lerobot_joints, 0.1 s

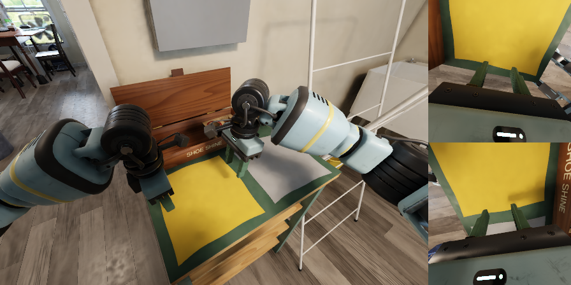R joints 110 24 -69 90 -98 101 -51, 545 -90 77, -3 9 -100, 91 42 1, 48. L joints 101 29 -63 114 -102 106 13, 462 95 73, 5 -9 -99, -90 -43 0, 48. Torso joints 333. Base. Head -4 40. Camera 223 -6 443, 76 -6 -64, -8 -100 0
{"right_j1.pos": 109.7, "right_j2.pos": 23.8, "right_j3.pos": -69.2, "right_j4.pos": 89.9, "right_j5.pos": -97.6, "right_j6.pos": 101.3, "right_j7.pos": -51.4, "right_grip.pos": 44, "left_j1.pos": 101.4, "left_j2.pos": 29.0, "left_j3.pos": -63.1, "left_j4.pos": 113.9, "left_j5.pos": -102.3, "left_j6.pos": 106.1, "left_j7.pos": 13.2, "left_grip.pos": 44, "t1.pos": 333.5, "forward.pos": 0.0, "left.pos": 0.0, "turn_left.pos": 0.0, "pan.pos": -4.3, "tilt.pos": 40.2}

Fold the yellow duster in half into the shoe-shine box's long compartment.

{"right_j1.pos": 107.9, "right_j2.pos": 23.7, "right_j3.pos": -70.3, "right_j4.pos": 89.5, "right_j5.pos": -99.3, "right_j6.pos": 99.5, "right_j7.pos": -52.0, "right_grip.pos": 44, "left_j1.pos": 102.1, "left_j2.pos": 30.3, "left_j3.pos": -67.6, "left_j4.pos": 113.5, "left_j5.pos": -103.0, "left_j6.pos": 101.7, "left_j7.pos": 13.0, "left_grip.pos": 44, "t1.pos": 332.8, "forward.pos": 0.0, "left.pos": -0.1, "turn_left.pos": 0.0, "pan.pos": -4.3, "tilt.pos": 40.2}
